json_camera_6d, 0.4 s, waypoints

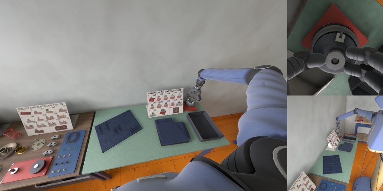R 576 49 1142, 1 72 69, 67 51 -54, 31, tips 0 -27 158, 15 27 160, -15 26 160. Base. Camera 1734, -1 -72 -69
{"arm": {"position": [0.576, 0.049, 1.142], "rotation": [0.744, -0.468, 0.477, 0.668, 0.508, -0.544], "gripper": 0.031, "thumb": [0.000, -0.027, 0.158], "index": [0.015, 0.027, 0.160], "middle": [-0.015, 0.026, 0.160]}, "base": [0.000, 0.000, 0.000]}

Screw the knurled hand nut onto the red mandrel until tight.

{"arm": {"position": [0.575, 0.048, 1.142], "rotation": [0.028, -0.692, 0.721, 1.000, 0.011, -0.028], "gripper": 0.032, "thumb": [0.000, -0.028, 0.158], "index": [0.015, 0.026, 0.160], "middle": [-0.015, 0.026, 0.160]}, "base": [0.000, 0.000, 0.000]}
